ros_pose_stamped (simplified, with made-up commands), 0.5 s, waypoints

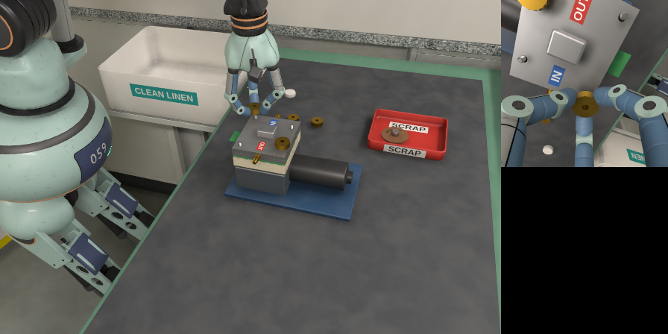R 418 4 144, 1 0 -100, -97 22 -1, 19, tips 0 -17 146, 16 9 146, -15 9 146. Base. Camera 595 -674 603, -21 73 -66, 97 23 -6
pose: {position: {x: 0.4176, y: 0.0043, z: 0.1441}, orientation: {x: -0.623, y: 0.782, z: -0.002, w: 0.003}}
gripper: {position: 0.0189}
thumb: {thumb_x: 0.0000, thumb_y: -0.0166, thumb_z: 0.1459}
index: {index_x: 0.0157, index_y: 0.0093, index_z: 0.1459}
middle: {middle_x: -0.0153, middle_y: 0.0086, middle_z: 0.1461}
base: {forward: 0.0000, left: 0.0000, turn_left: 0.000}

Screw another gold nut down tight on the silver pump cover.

pose: {position: {x: 0.4176, y: 0.0045, z: 0.1343}, orientation: {x: -0.581, y: 0.814, z: -0.001, w: 0.002}}
gripper: {position: 0.0041}
thumb: {thumb_x: 0.0000, thumb_y: -0.0018, thumb_z: 0.1388}
index: {index_x: -0.0034, index_y: -0.0016, index_z: 0.1346}
middle: {middle_x: 0.0031, middle_y: -0.0030, middle_z: 0.1350}
base: {forward: -0.0001, left: 0.0000, turn_left: 0.000}
